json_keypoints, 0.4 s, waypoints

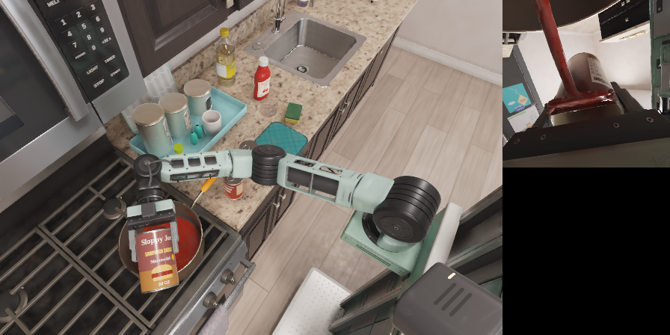R 664 288 1184, -74 66 -13, -66 -75 0, 85. Camera 352 362 1907, 31 -47 -83, -82 -58 3
{"arm": {"points": [753.4, 209.4, 1198.9, 698.9, 327.5, 1183.6, 629.4, 248.6, 1183.4]}}

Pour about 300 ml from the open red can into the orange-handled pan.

{"arm": {"points": [761.1, 217.3, 1188.6, 691.9, 326.0, 1194.7, 636.2, 249.3, 1194.4]}}
